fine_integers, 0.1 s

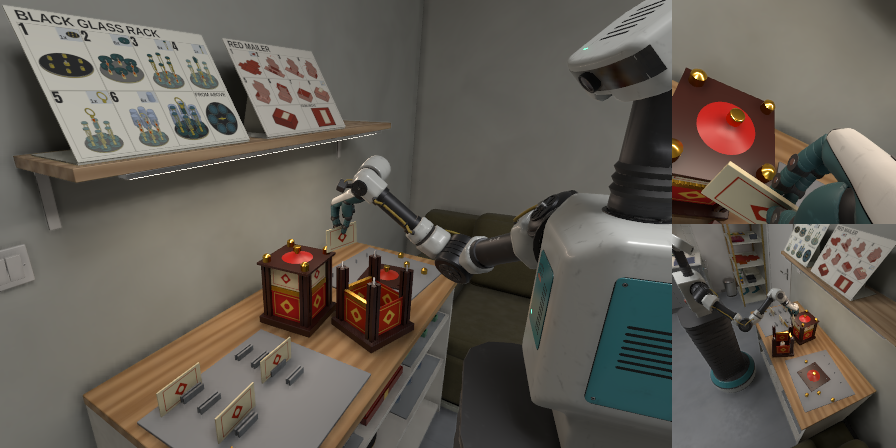R 520 -524 333, 3 -3 -100, 88 -48 4, 0, tips 15 40 124, 23 54 125, 7 54 125, -10 42 56, -22 42 51. Base. Camera 178 493 724, 32 -89 -33, -94 -34 0
52039,-52428,33315,26695,15845,198,0,1517,4001,12391,2345,5403,12537,657,5395,12530,-993,4190,5601,-2193,4219,5101,0,0,0

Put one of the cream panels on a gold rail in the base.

52021,-52356,33357,26685,15853,184,0,1708,5575,11784,2205,4648,12246,523,4611,12164,-1039,4139,5666,-2159,4220,5087,-498,-1762,-110
